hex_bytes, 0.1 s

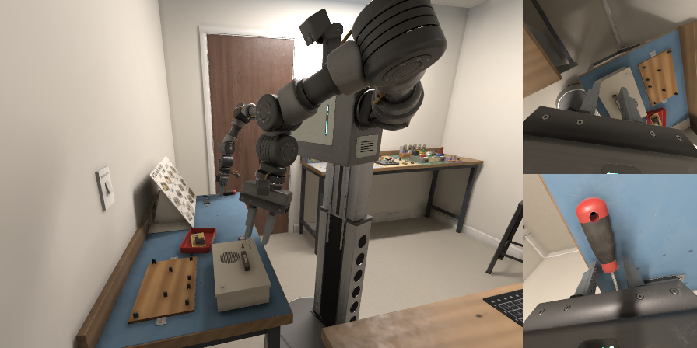R -254 502 1363, -19 98 -4, 23 0 -97, 42. L -11 287 491, -22 97 -12, -90 -15 41, 34. Base. Camera 518, 0 27 96, 100 0 0

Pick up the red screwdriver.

8008008008008008009EC800800800800800800B05800800800
